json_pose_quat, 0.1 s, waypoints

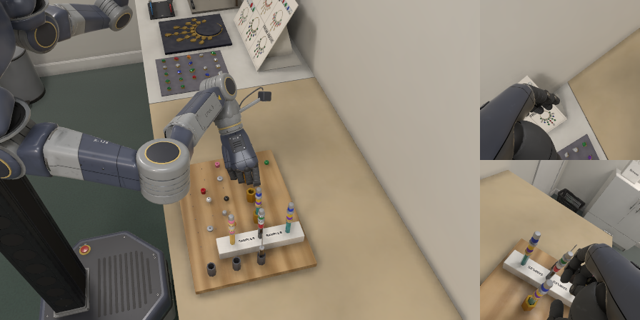R 560 -189 188, 17 -2 -99, 3 -100 3, 13, tips 17 27 106, 18 67 108, 6 44 74, -10 40 66, -21 39 59. L 505 338 417, 0 0 -100, -100 0 0, 96, tips 15 12 123, 21 -106 124, 4 -106 125, -13 -107 122, -28 -104 102. Base. Camera 390 -814 974, 14 65 -74, 97 -23 -1
{"right": {"position": [0.560, -0.189, 0.188], "rotation": [0.012, 0.996, 0.017, 0.084], "gripper": 0.013, "thumb": [0.017, 0.027, 0.106], "index": [0.018, 0.067, 0.108], "middle": [0.006, 0.044, 0.074], "ring": [-0.010, 0.040, 0.066], "little": [-0.021, 0.039, 0.059]}, "left": {"position": [0.505, 0.338, 0.417], "rotation": [0.001, 0.707, -0.707, -0.001], "gripper": 0.096, "thumb": [0.015, 0.012, 0.123], "index": [0.021, -0.106, 0.124], "middle": [0.004, -0.106, 0.125], "ring": [-0.013, -0.107, 0.122], "little": [-0.028, -0.104, 0.102]}, "base": [0.000, 0.000, 0.000]}

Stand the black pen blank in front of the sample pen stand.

{"right": {"position": [0.549, -0.303, 0.177], "rotation": [0.000, 0.978, 0.194, 0.083], "index": [0.017, 0.068, 0.108], "little": [-0.021, 0.039, 0.060]}, "left": {"position": [0.505, 0.339, 0.417], "rotation": [0.000, 0.707, -0.707, 0.000]}}
